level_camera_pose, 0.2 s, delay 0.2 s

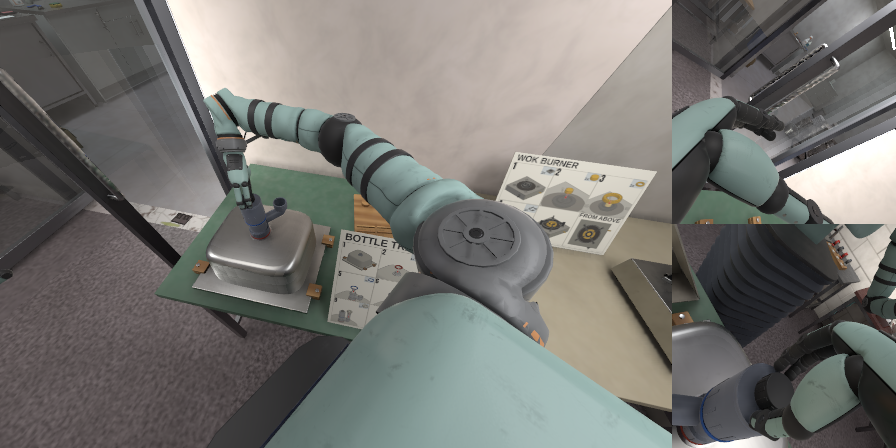R -211 416 418, -1 100 -1, 16 0 -99, 40, tips 12 13 104, 18 65 105, 4 66 105. L -435 276 135, 32 -10 94, 90 -27 -33, 81, tips 13 10 103, 18 -89 104, 3 -89 105. Base. Head -46 49. Camera 708, 3 78 63, 100 -4 0
R447604355499600499516500401040t500500500i500500500m500500500 L391569284532490594590473467081t500500500i500500500m500500500 B500500500 E500500

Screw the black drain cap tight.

R447604355500600500585500448040
